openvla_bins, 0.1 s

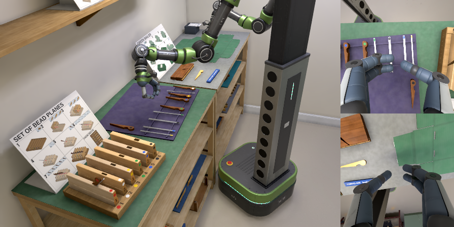R 301 -533 2195, -3 80 60, 49 -51 71, 24, tips 0 -21 145, 12 20 146, -12 20 146. L -78 -85 1540, 48 80 38, -46 59 -67, 12, tips 0 15 129, 12 -14 130, -12 -14 131. Base. Camera 972, -8 -83 -55

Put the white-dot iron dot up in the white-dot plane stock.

128 128 128 128 128 128 49 128 128 128 128 128 128 128 128 128 133 125 139 128 125 130 23 128 128 128 128 128 128 128 128 128 128 128 128
